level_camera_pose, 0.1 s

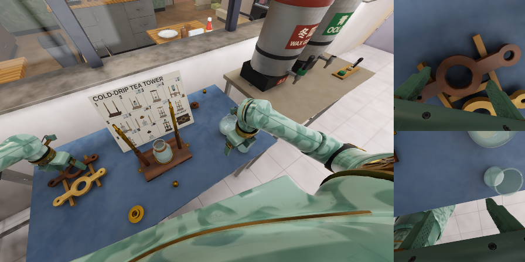R 161 484 252, 1 100 1, 85 -1 53, 88. L -576 593 201, -1 100 0, 100 1 6, 95. Base. Camera 637, 0 83 56, 100 0 0
R540621313501600501585499553088 L356648300499600500600501506095 B500500500

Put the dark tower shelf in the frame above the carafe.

L356651300499600500600501506095
